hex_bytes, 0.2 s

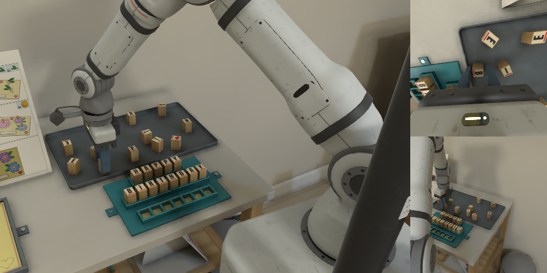R -218 635 800, 0 100 -1, -46 1 89, 34. Base. Camera 670, 3 57 82, 100 -5 0

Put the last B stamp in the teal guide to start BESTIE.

807806805800800800DFF800800800
